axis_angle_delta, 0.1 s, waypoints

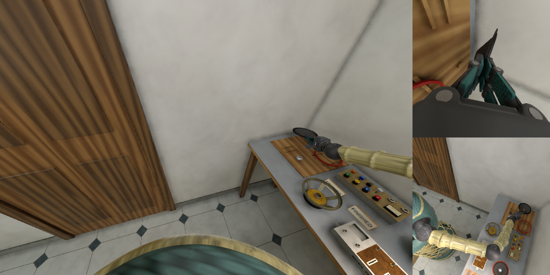R 985 -491 126, 92 8 -38, 38 3 93, 5. Base. Camera 133 19 732, 74 18 -65, 24 -97 0

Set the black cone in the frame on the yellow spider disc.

position: 0.0 -0.1 3.4; rotation: 0.98 -0.17 -0.07 0.6; gripper: 0.0
base: 0.0 0.0 0.0
